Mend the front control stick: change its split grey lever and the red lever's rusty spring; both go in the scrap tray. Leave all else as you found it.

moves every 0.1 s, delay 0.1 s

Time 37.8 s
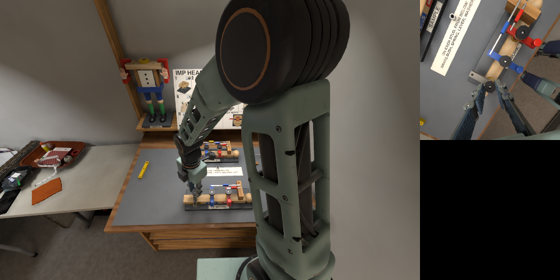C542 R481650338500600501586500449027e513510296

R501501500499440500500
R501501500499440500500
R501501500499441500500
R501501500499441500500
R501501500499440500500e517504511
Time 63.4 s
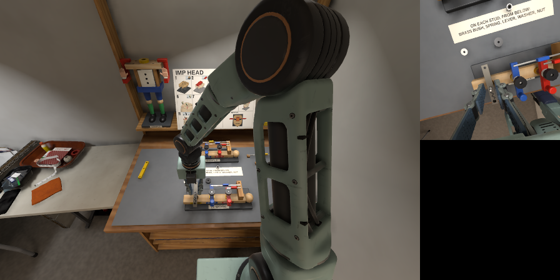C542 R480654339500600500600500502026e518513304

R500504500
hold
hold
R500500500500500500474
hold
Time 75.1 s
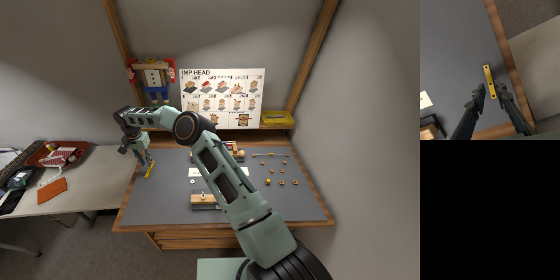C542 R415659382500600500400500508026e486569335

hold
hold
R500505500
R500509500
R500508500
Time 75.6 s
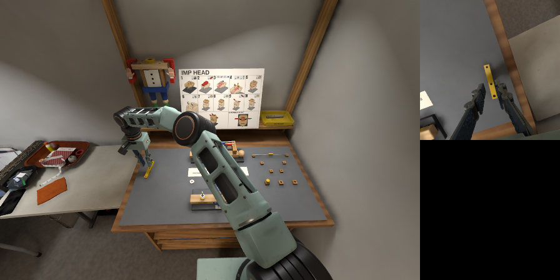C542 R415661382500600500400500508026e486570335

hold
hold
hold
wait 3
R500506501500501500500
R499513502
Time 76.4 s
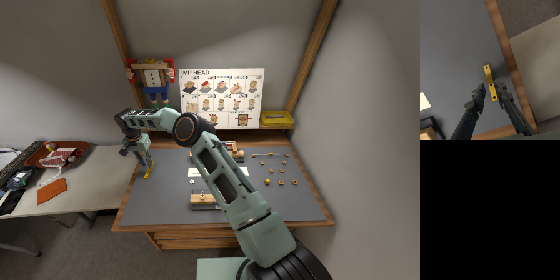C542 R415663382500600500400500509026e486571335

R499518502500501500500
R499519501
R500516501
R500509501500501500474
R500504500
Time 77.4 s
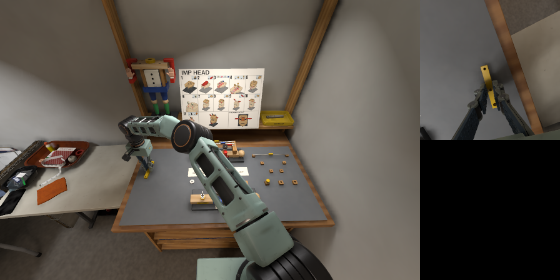C542 R415672383500600500401500511015e484577336

R500490500
R501479499501501500500
R506469496500507500500
R512463492500515500500
R523464485500530500500
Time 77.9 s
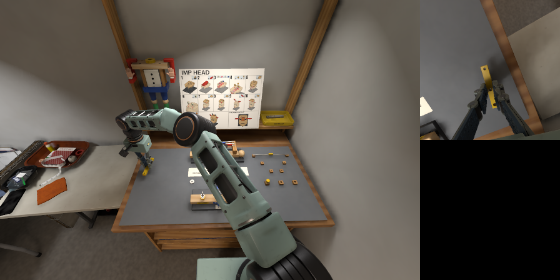C542 R417659381500600501402500522015e489565335

R534469478499544500500
R541475474499552500500e536447489
R543480472499554499500e532450483
R542485472499554499500e525454477
R541487472499554499500e521457473
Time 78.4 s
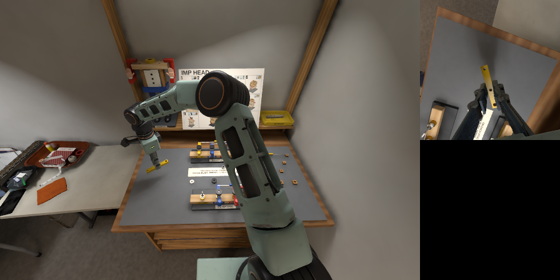C542 R438646367499600501459499591015e506537327

R542488471499555499500
R542489472499555499500
R541490472499555499500
R541491472499555499500
R541493473499554499500
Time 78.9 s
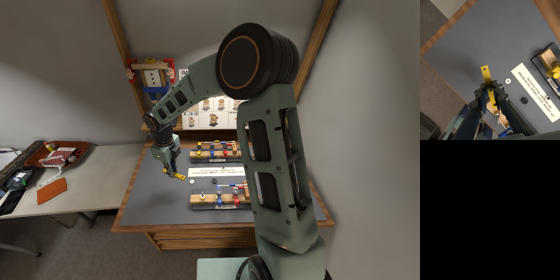C542 R461641352500600500558500582015e514516308

R541495473500554499500
R539498473500552499500
R535502476500546500500
R524509484499533500500
R512512492499517499500
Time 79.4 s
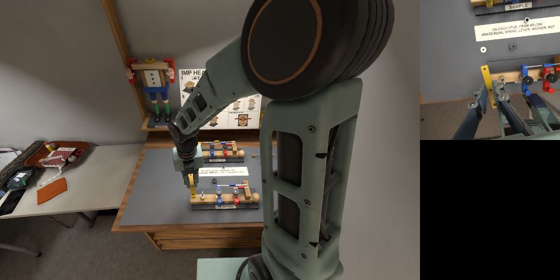C542 R480641339499600501600501508015e518507292

R504509497499506499500
hold
hold
hold
hold
hold
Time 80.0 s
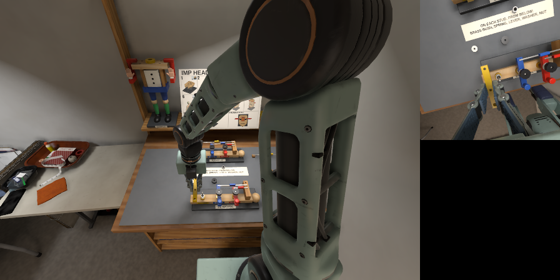C542 R481643338500600500600500503015e518508293

B500498500
B502491500
B503484500
B503482500
B502486500
hold
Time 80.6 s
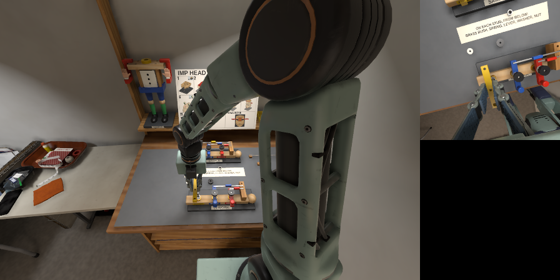C542 R481643338500600500600500503015e518508293

hold
hold
hold
hold
hold
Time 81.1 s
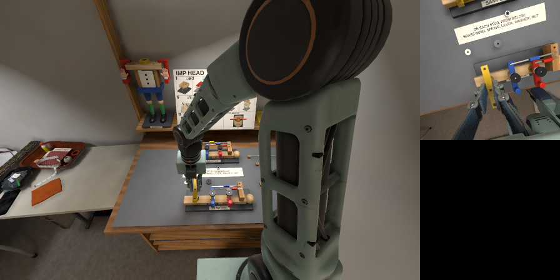C542 R481643338500600500600500503015e518508293

R500505500
R500509500
R500507500
hold
hold
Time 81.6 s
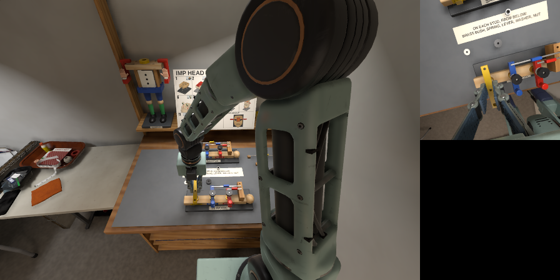C542 R481646338500600500600500503015e517509294

hold
hold
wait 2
R500503500
R500507501
R500508501
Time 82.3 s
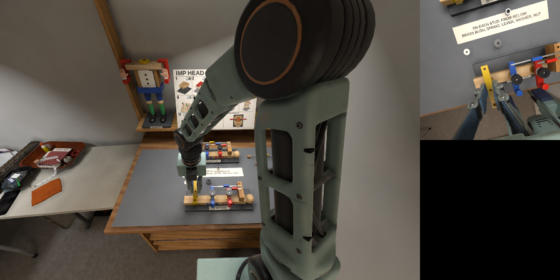C542 R481647338500600500600500503015e517509296

R500507500
R501507500
R501507500
R500506500
R500505500
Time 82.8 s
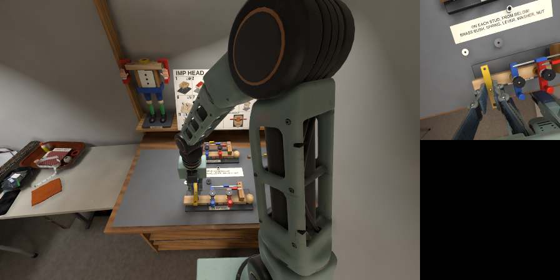C542 R481651338500600500600500503015e516511298

R500504500
hold
hold
R500501499
R500498499
hold
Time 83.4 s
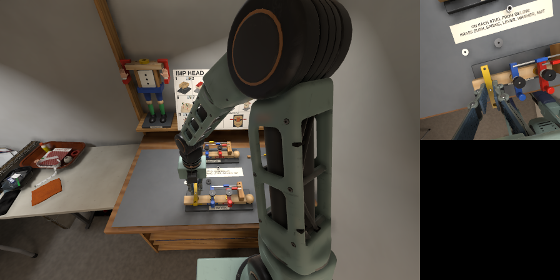C542 R481651338500600500600500503015e516511298

R500500500
R500504500
R500505500
R500503500
hold
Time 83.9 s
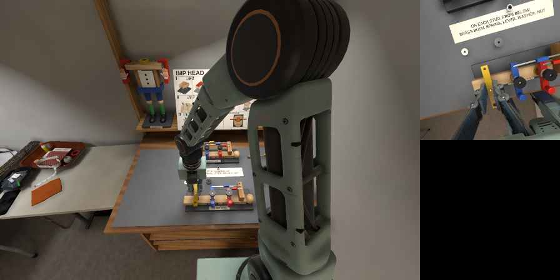C542 R481652338500600500600500503015e515511299

hold
R500504500
R500508500
R500508500
R500506500500500500511
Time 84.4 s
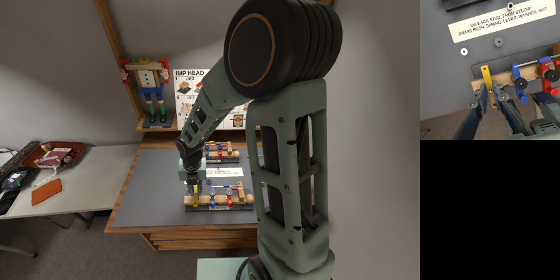C542 R481654338500600500600500503015e514512301

R500504500
hold
R500500500
R500498500
R500492500
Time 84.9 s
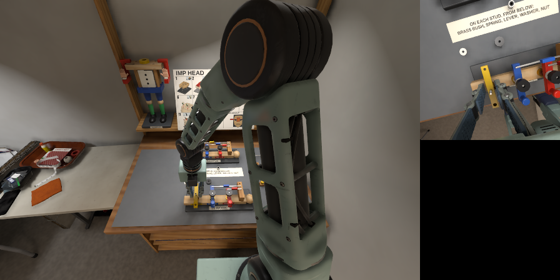C542 R481655338500600500600500503026e514513301

R500485500
R500479500
R498478502
R494483510
R488490520500500500505
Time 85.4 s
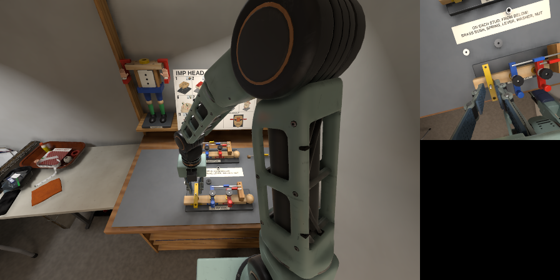C542 R480646339500600500600500503026e517509295

R482499530
R479506537
R477514540
R479521536
R484529527
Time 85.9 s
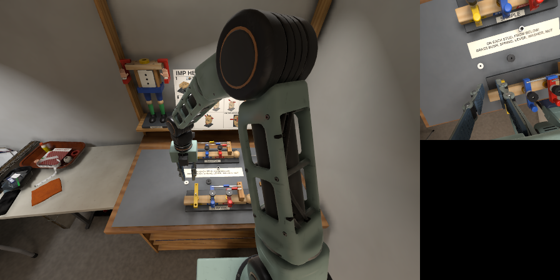C542 R470649357500600499600500503031e510519310

R489533518
R495528509
R498520503
R500510500
hold
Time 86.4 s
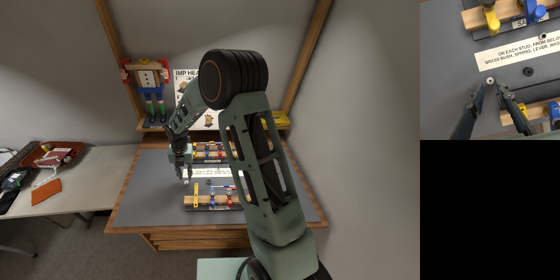C542 R466662364500600499600500503031e505528319

hold
hold
R501507500
R501514500
R500519500
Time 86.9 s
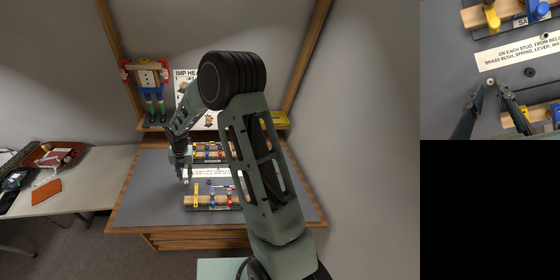C542 R466665364500600500600500503031e504529320

R500519500
R500515500
R500509501
R500505500
hold
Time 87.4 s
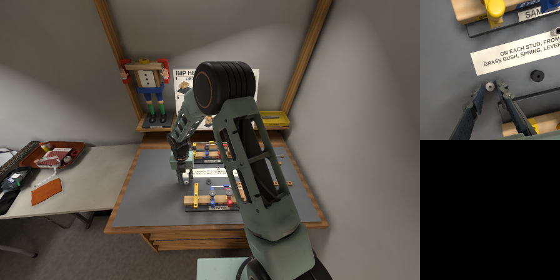C542 R466672364500600500600500503031e502533323

hold
R500500500500500500469
hold
hold
hold
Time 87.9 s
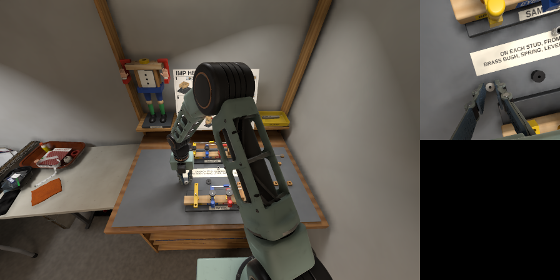C542 R466673364500600500600500503021e502533323

hold
hold
R500499500
R500491500
R500480500
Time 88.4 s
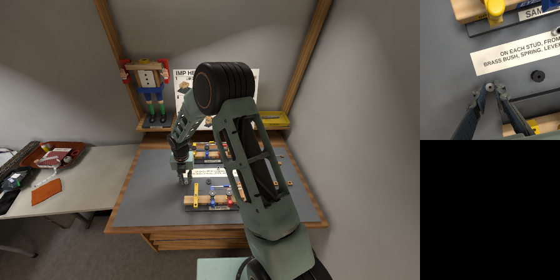C542 R466671363500600500600500503021e503532322

R502467497
R504458492
R508456484
R513460476
R519469466
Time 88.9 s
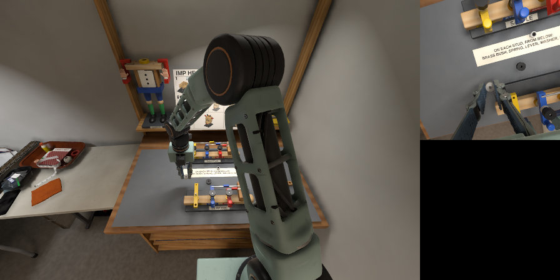C542 R470650357499600501600501503021e510518308

R522480459
R523490459
R521498464
R514506475
R506510487
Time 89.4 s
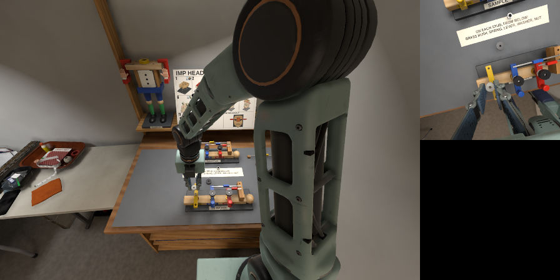C542 R481645338499600501600501503021e517508293

R502508496
hold
hold
hold
hold
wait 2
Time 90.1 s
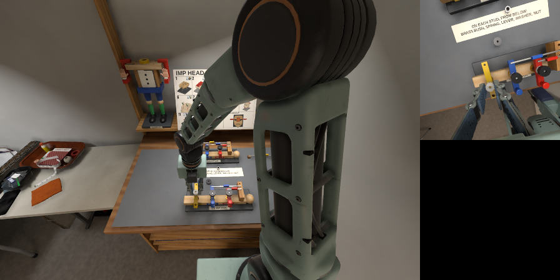C542 R481647337500600500600500503021e516509294

R500502500
R500504500
R500506500
R499507500
R500507500e500503507
R500506500e501503507
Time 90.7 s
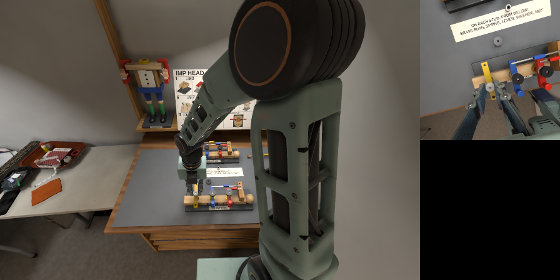C542 R481650337500600500600500503021e516510297

R500506500
R500505500
R500503500
hold
hold
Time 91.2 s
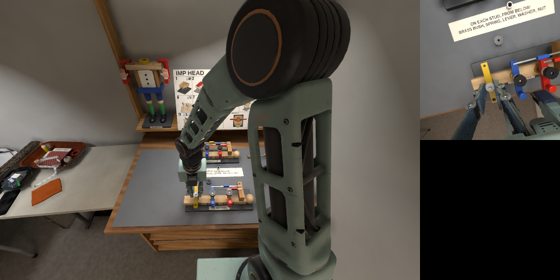C542 R481653337500600500600500503021e515511298

R500501500
R500502500500500500510
hold
hold
hold
R500499500
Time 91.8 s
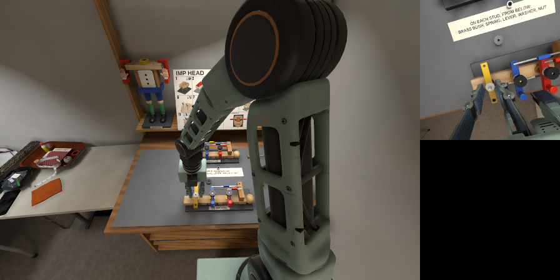C542 R481653337500600500600500503031e515511299

R500492500
R500485500
R501479501
R502477505
R506482515
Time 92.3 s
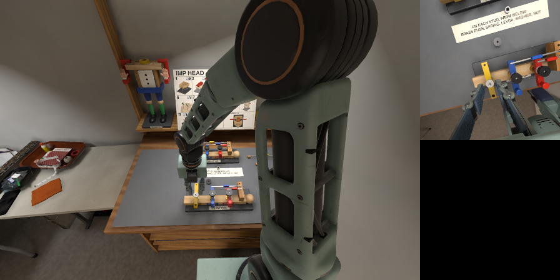C542 R482645338500600500600500503031e518508293

R512491525500500500506
R517501535
R519510539
R519519539
R517526535
